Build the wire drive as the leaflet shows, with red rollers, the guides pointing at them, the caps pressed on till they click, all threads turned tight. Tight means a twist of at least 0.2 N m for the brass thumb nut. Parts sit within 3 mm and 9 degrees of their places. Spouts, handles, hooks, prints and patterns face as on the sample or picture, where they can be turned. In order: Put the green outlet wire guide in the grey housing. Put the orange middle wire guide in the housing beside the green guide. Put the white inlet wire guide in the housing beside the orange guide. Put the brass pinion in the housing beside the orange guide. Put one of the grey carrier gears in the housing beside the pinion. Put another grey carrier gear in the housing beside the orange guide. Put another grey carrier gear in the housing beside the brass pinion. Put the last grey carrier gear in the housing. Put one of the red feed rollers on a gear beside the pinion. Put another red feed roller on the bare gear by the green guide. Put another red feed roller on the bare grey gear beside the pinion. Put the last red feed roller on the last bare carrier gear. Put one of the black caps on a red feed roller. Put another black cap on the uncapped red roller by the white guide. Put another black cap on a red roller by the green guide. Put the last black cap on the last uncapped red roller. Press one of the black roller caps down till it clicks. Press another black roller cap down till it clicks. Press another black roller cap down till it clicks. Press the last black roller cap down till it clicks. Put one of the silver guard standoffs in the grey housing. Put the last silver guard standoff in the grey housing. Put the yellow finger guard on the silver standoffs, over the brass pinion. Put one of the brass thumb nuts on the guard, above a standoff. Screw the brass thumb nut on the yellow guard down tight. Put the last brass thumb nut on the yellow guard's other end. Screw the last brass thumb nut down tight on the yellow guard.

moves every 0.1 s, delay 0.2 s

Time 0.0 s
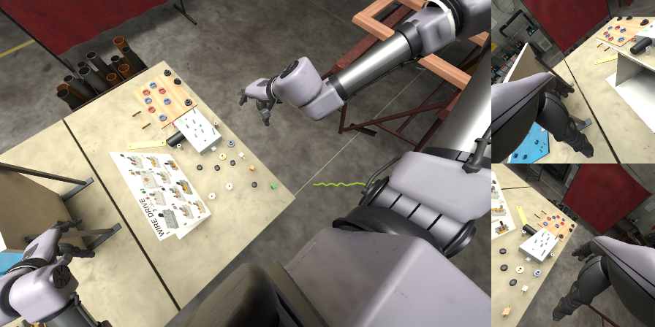C571 R507616334500600500434500576096t515488623i526605624m505606625r484606622l460602603e593523318 L372638235500600500565500424096t515512623i526395624m505394625r484394622l460398603e425632157

hold
L503500498
L508500494500499500500
L513500490500498500500
L517500487500496500500
L518500484500492500500
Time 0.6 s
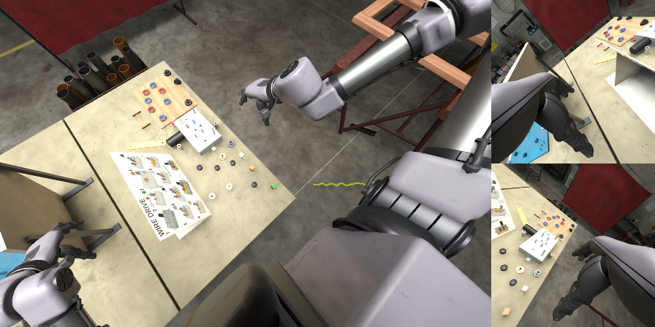C571 R507616334500600500434500576096t515488623i526605624m505606625r484606622l460602603e593523318 L375638232500600500567500425096t515512623i526395624m505394625r484394622l460398603e426630152

L517500482500488500500
L516500481500485500500
L514500481500483499500
L512500481500482499500
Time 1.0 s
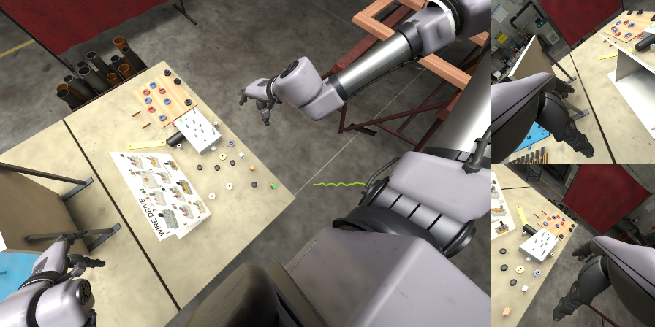C571 R507616334500600500434500576096t515488623i526605624m505606625r484606622l460602603e593523318 L382638225499600500578501437096t515512623i526395624m505394625r484394622l460398603e429629143

L510500481500481500500
L508501483499481500500
L506501486499481500500
L505500488500482500500
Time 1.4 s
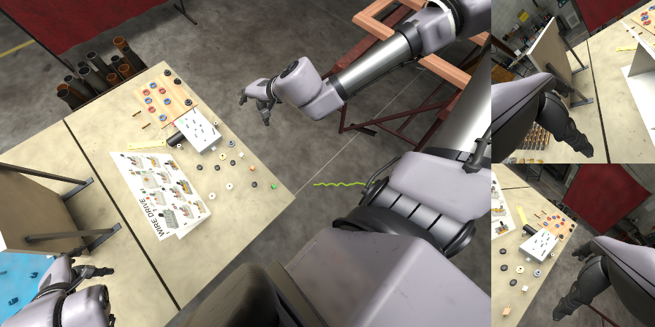C571 R507616334500600500434500576096t515488623i526605624m505606625r484606622l460602603e593523318 L386638217500600500592500460096t515512623i526395624m505394625r484394622l460398603e435632142

L504500490500484500500
L502500493499489499500
L501501498499495499500
hold
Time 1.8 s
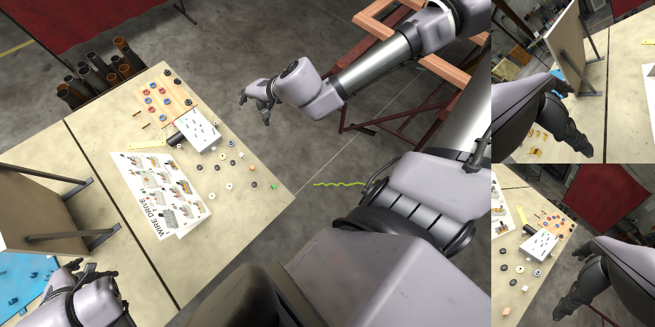C571 R507616334500600500434500576096t515488623i526605624m505606625r484606622l460602603e593523318 L388638213500600501598500482096t515512623i526395624m505394625r484394622l460398603e442640151

hold
L500500500
hold
Rr501490501l500498501
Rr504458494l505476507
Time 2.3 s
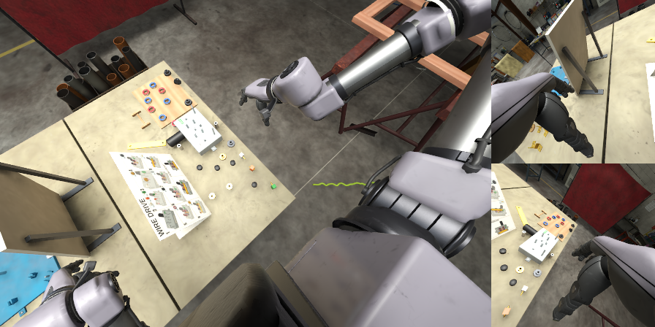C571 R507616334500600500434500576096t515488623i526605624m505606625r484606622l460602603e593523318 L388638213500600500598500483096t515512623i526395624m505394625r484394622l460398603e442640152

Rr505437467l511447495
Rr503451447l512441467
Rr501479455l507464454
Rl501491467
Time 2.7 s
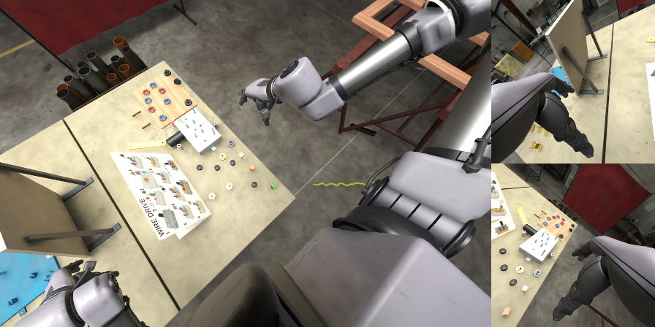C571 R507616334500600500434500576096t515488623i526605624m505606625r489542589l472547596e593523318 L388638213500600500598500482096t515512623i526395624m505394625r484394622l460398603e442640152

Rr500501493l499502486
Rl500501494
R504503503501499499500t500504501i500497501m500496500
R511508508502496497500t500507501i499493501m500493500
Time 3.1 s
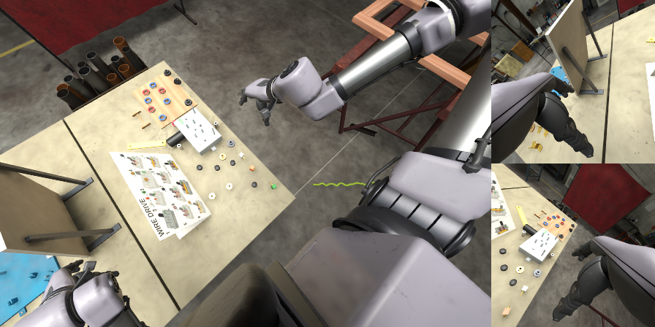C571 R507616334500600500434500576096t515488623i526605624m505606625r489540566l473538562e593523318 L388638213500600500598500482096t515512623i526395624m505394625r484394622l460398603e442640152

R519515512502493495500t500509501i499490501m500490500
R527522515503491493500t500510500i499490500m500490500
R533530514503489491500t500510500i499491500m500489500
R536535510501488489500t500511500i499490500m500489500
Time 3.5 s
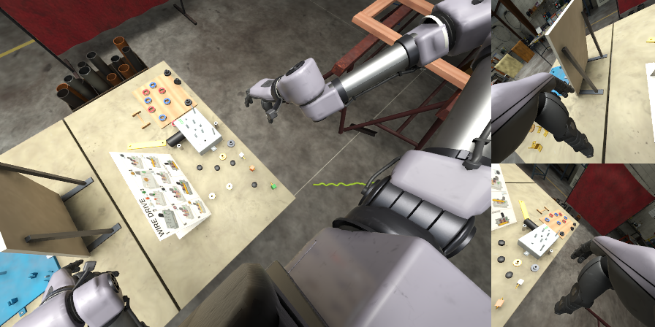C571 R514622339506600504428502569082t515498624i525594626m505596625r489540566l473538560e604536319 L388638213500600500598500482096t515512623i526395624m505394625r484394622l460398603e442640152

R537540505500486489500t500511500i499490500m500489500
R534542499499485489500t500511500i499490500m500490500
R531543492497484490500t500511500i499490500m500490500
R529543487496483491500t500510500i499490500m500489500
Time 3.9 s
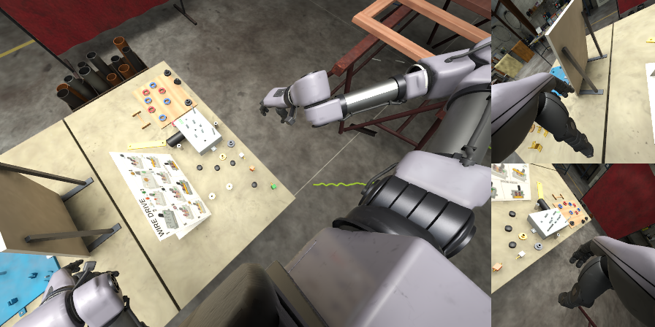C571 R530638341520598506417514554055t515512624i524581626m505582625r489540566l473538560e619564313 L388638213500600500598500482096t515512623i526395624m505394625r484394622l460398603e442640152

R524542482495482493500t500504499i500497499m500497499e517558468
R521542478495482495500t501518497i499491498m500491498r500500498l500500498e512556466
R516539475494482496500t500499500i500498500m500498500r500499500l500500499e508555463
R513538472494482498500t500499501e503553461
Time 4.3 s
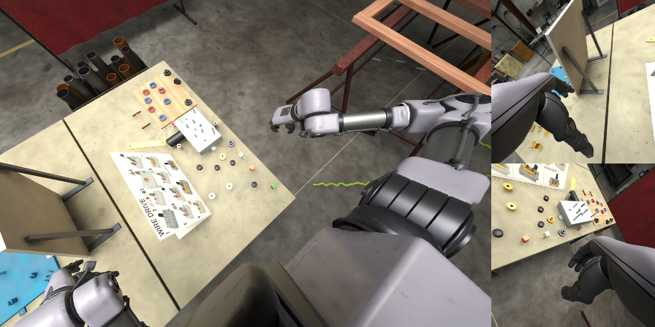C571 R540656335528596506408525531034t515523623i523572625m505572624r489541566l473538559e626588301 L388638213500600500598500482096t515512623i526395624m505394625r484394622l460398603e442640152

R509536470494481499500t500508498i500495499m500495499r500500499e499548462
R505533469494482501500t500499500i500501500m500501500r500501500l500500501e496542463
R502531467494482502500i500501501e493539462
R499529466494482504500i500503501m500503501r500500501
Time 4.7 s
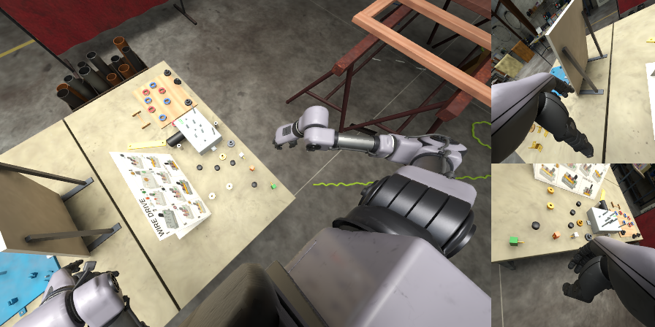C571 R544671322528596505404528504024t515529623i522568625m505568624r489540565l473538559e626608285 L388638213500600500598500482096t515512623i526395624m505394625r484394622l460398603e442641152

R496527465494482505500
R493524465495482507500
R490521465496483508500
R489519465496484508500
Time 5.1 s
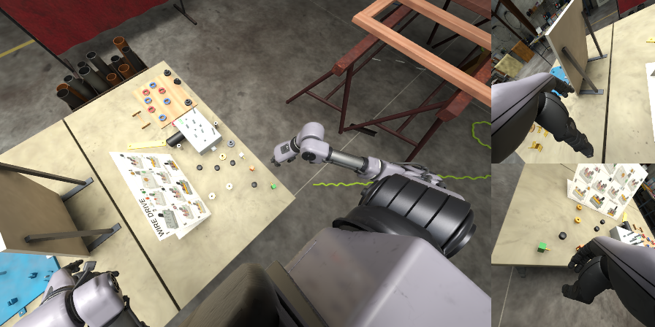C571 R543683307520598503405520477033t515523624i523571626m505571625r489540566l473538560e622622269 L388638213500600500598500482096t515512623i526395624m505394625r484394622l460398603e442640152

R487516467496485509500
R486514469497486510500
R488510475498489508500
R491507482498492506500
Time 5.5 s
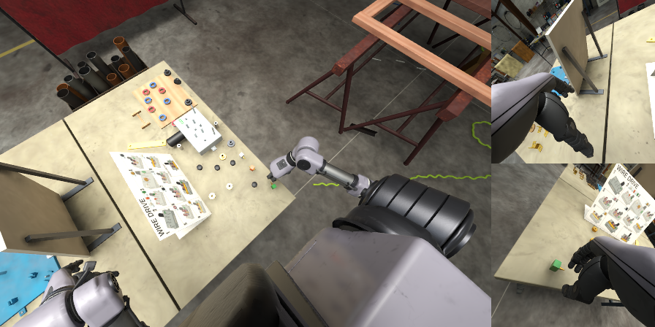C571 R537690293506600501411506455033t515523624i523571626m505571625r489540566l473538560e615631254 L388638213500600500598500482096t515512623i526395624m505394625r484394622l460398603e442640152

R494504490499496504500
hold
R500500499500500500500
hold
